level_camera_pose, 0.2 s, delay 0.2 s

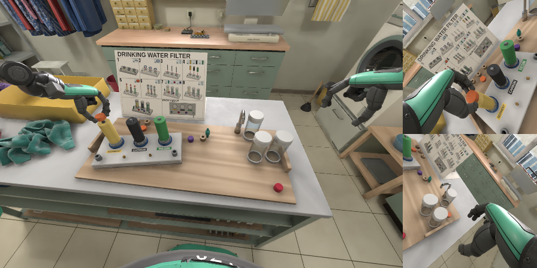R 380 269 328, -1 100 2, -39 -2 92, 68, tips 15 5 124, 24 89 125, 6 89 125, -10 40 66, -22 39 60. L -352 346 407, 0 100 0, -45 0 -89, 25, tips 15 -24 124, 24 -63 125, 6 -65 125, -10 -42 56, -22 -42 51. Base. Head 7 45. Camera 1390, 0 74 68, 100 1 0
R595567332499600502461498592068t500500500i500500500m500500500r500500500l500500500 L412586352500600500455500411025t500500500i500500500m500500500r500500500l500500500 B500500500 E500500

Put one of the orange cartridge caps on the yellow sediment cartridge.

Ri500501500r500500499 L412589352500600500455500411010t503472491i498514495m500514495r499500501
